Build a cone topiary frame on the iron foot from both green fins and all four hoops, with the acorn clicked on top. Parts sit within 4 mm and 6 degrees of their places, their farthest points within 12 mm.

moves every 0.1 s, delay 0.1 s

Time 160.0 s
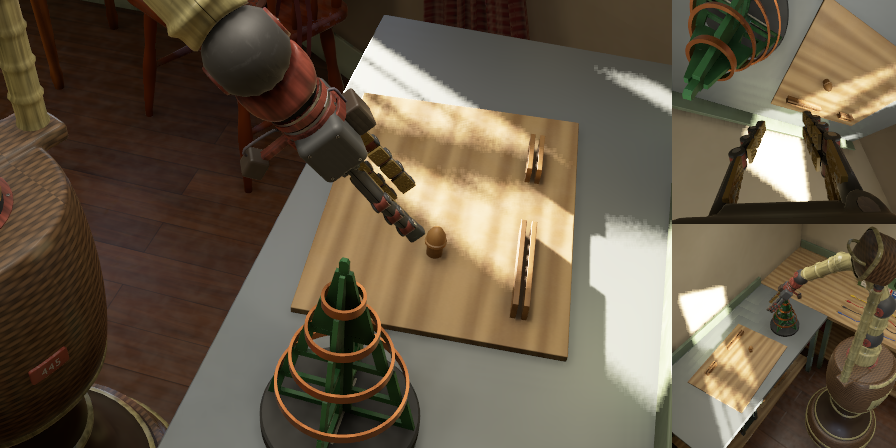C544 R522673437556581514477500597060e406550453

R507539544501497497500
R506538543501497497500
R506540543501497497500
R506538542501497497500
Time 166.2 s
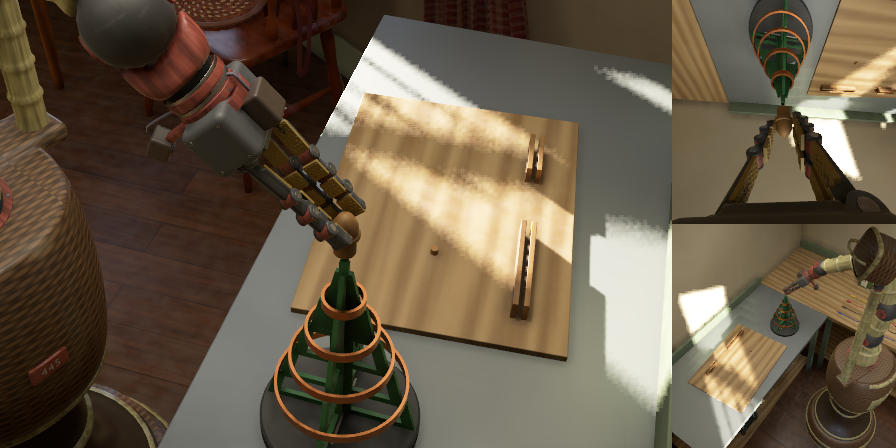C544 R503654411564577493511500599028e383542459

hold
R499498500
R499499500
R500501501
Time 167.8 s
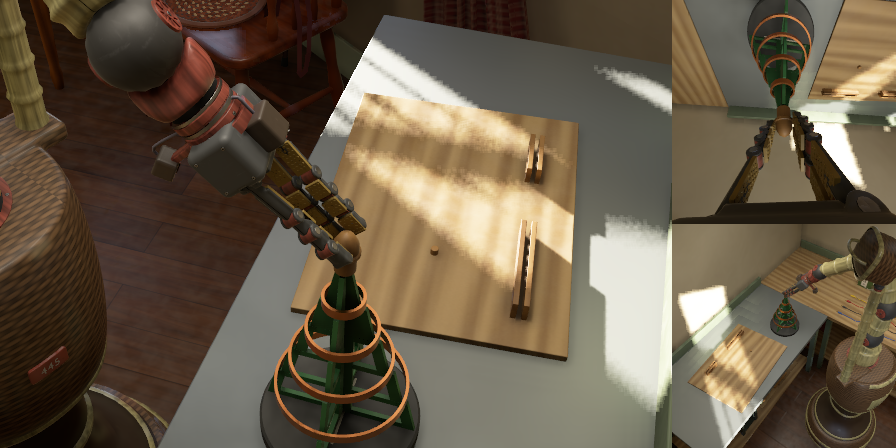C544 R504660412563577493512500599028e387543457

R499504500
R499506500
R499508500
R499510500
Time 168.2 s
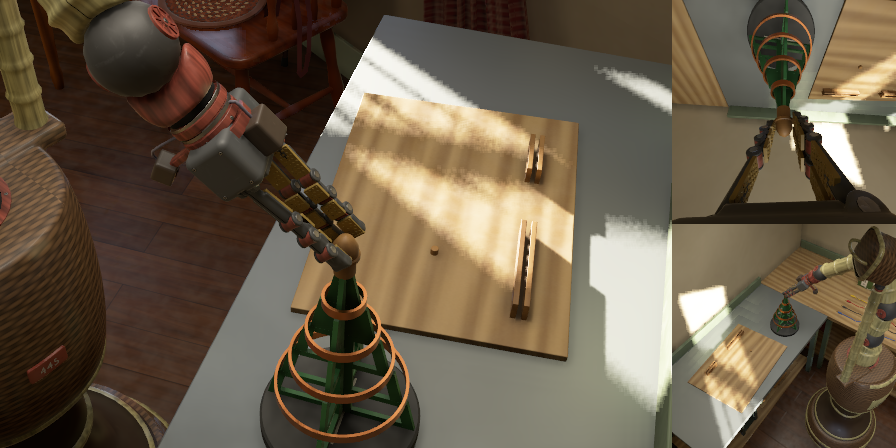C544 R503661411564576492512500599028e388543457

R499512500
R499515500
R500517501
R500499499500500500500
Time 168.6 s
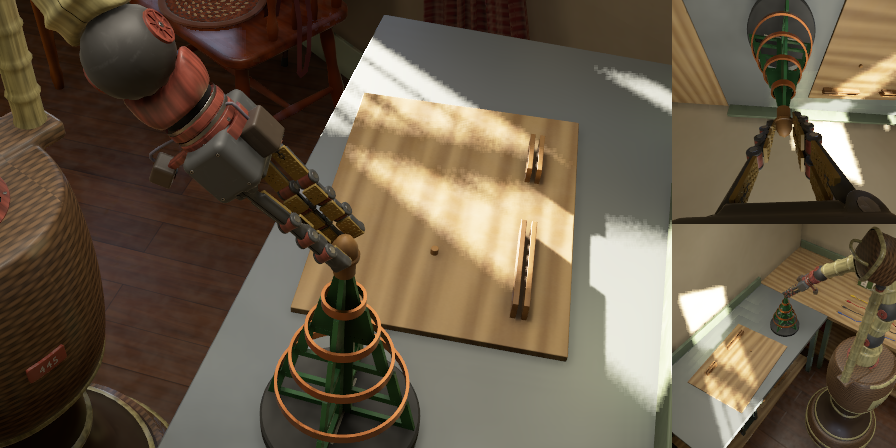C544 R503661411565575492512500599028e388544456

R500499500501500502500
hold
R498500501500500501500
hold
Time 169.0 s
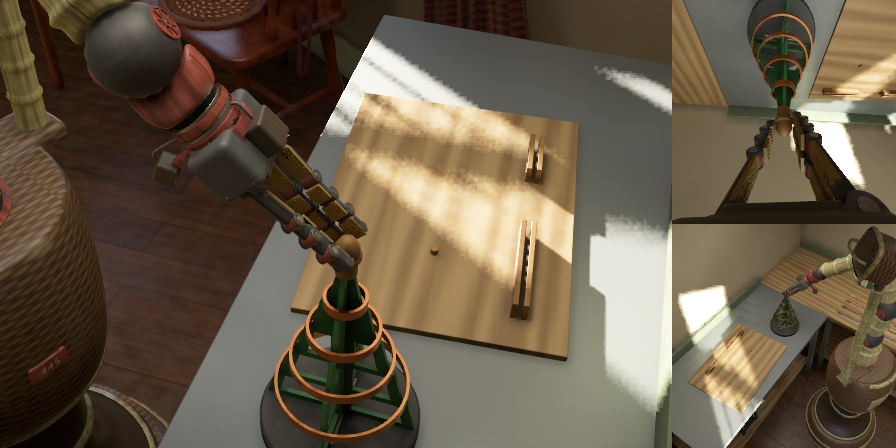C544 R504661411564576492512500599028e388543457

hold
hold
R499498501500500501500
hold
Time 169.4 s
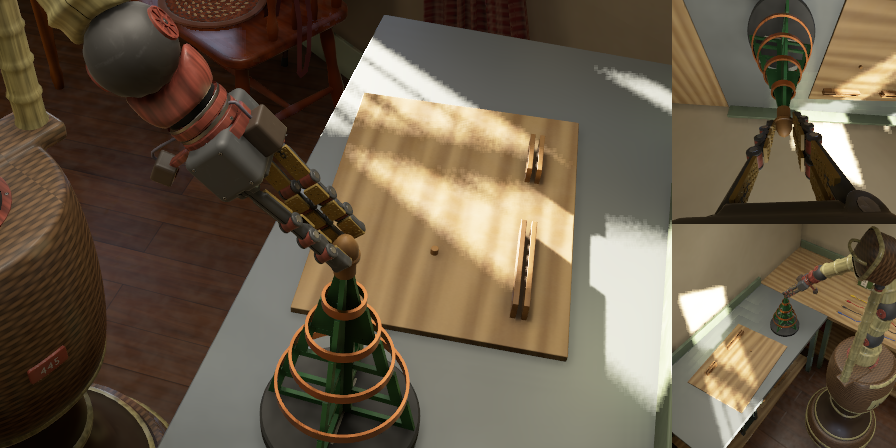C544 R503661411564576492512500599028e388543457

R499497501
hold
hold
R499497500501500500518
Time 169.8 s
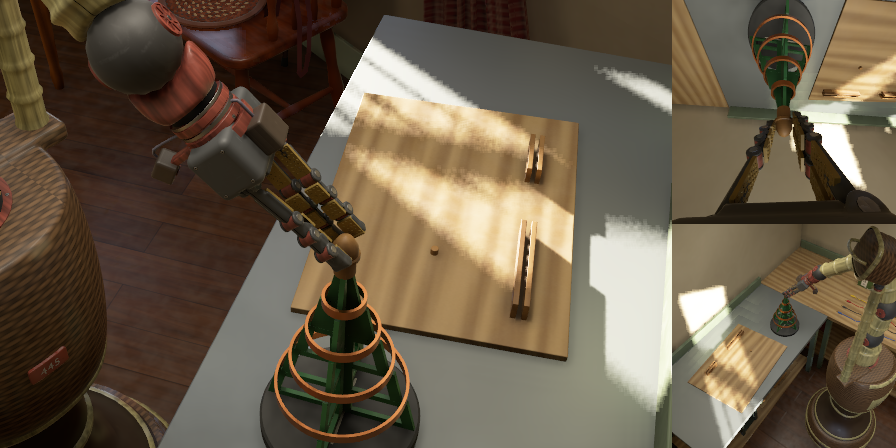C544 R504661411563577492512500599028e387543457

hold
hold
hold
hold
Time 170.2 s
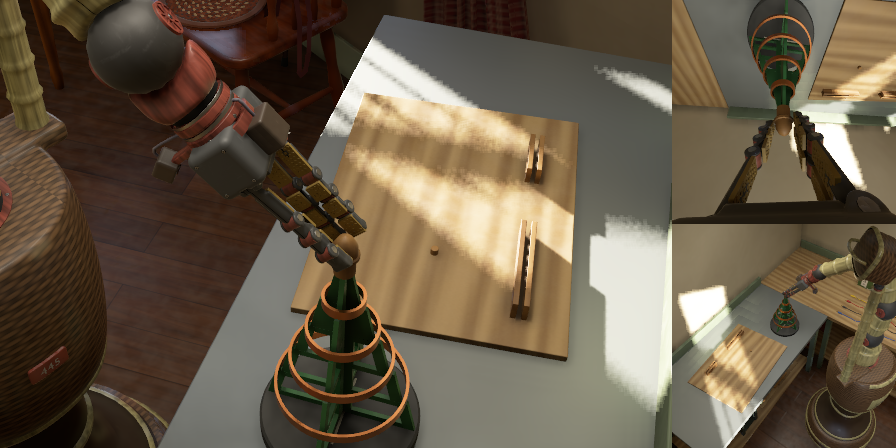C544 R504661412563577493512499599034e388543457

hold
R497497500
R491488500
R484476501499500500510
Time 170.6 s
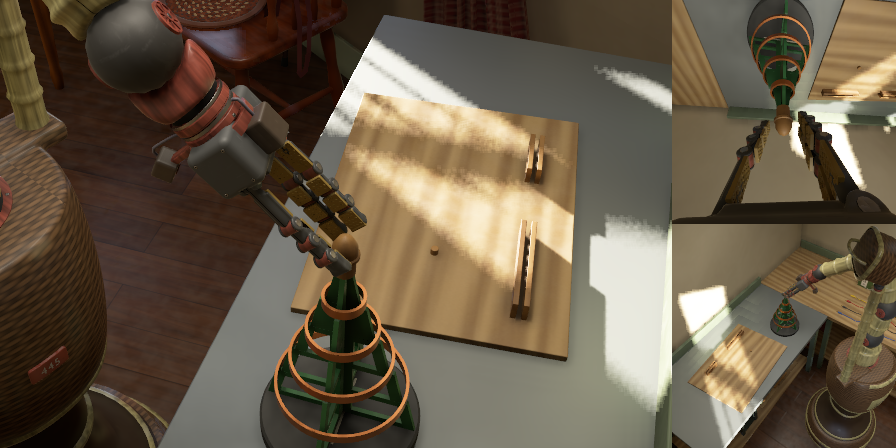C544 R503660412563577493512499599046e387543457

R476464502
R472459504500500500537
R470459503
R471463502500500500540
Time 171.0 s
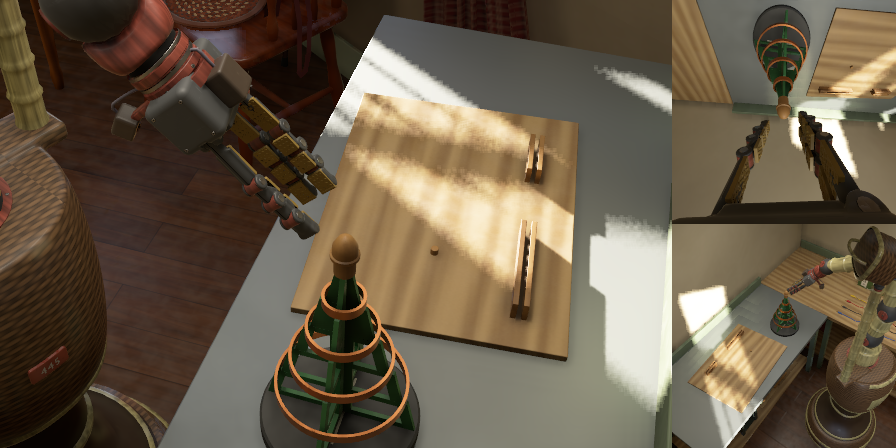C544 R494647413563577492512500599049e375541464

R476470502500500500540
R480476502500500500540
R485483501500500501540
R489488500500500501532
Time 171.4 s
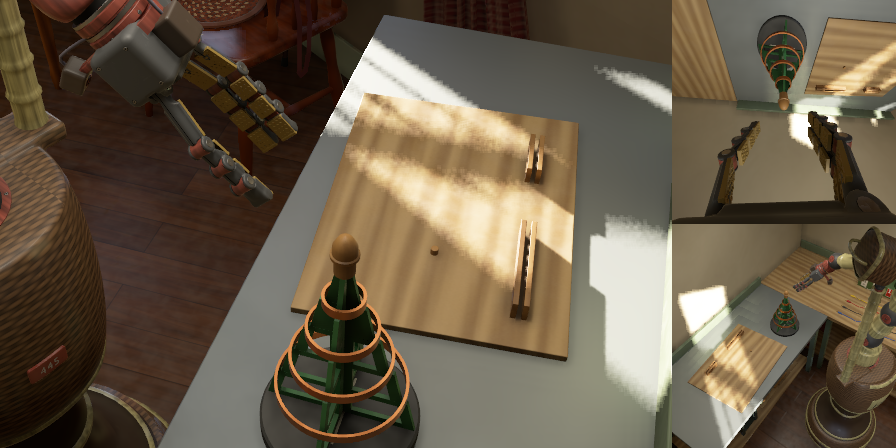C544 R485635414564577492512500599087e361542474

R494493500
hold
hold
hold
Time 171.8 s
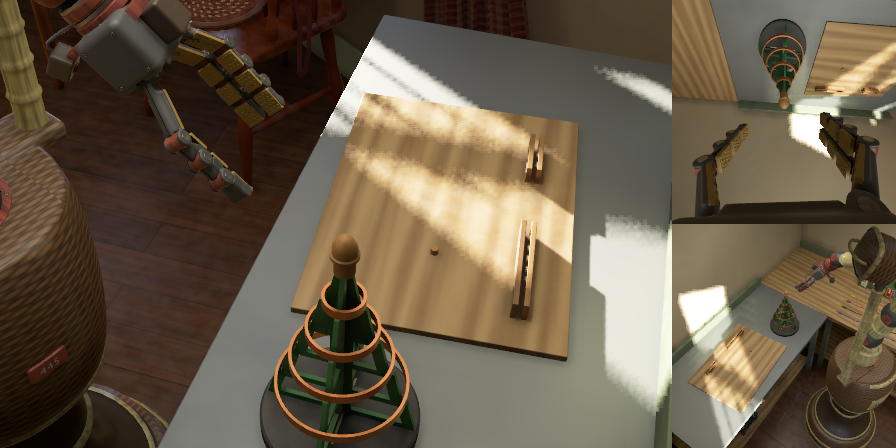C544 R484633414563577492512500599110e359542475

hold
hold
hold
hold
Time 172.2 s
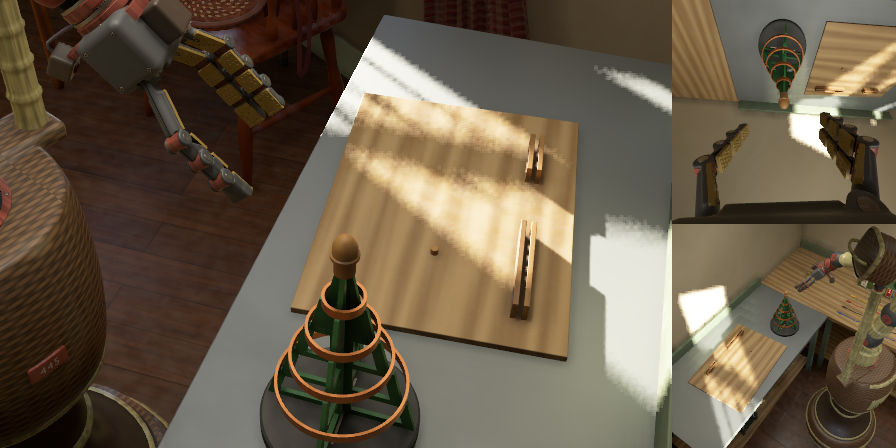C544 R484633414563577492512500599110e359542475

hold
hold
hold
hold
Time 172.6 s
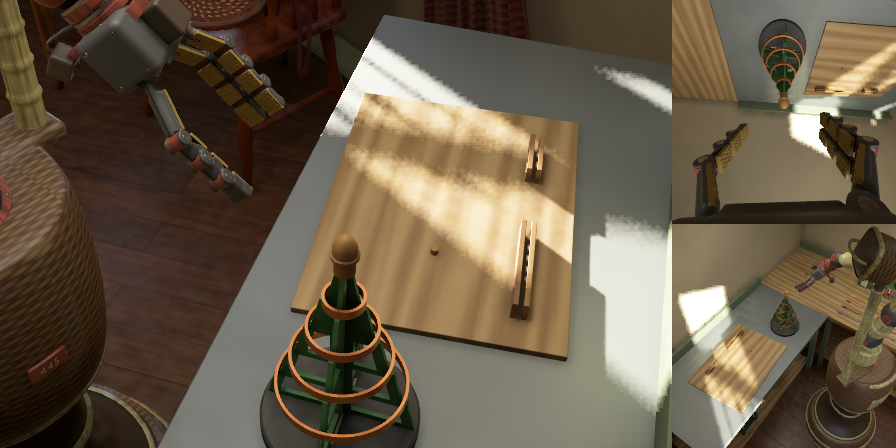C544 R484633414563577492512500599110e359542475

done
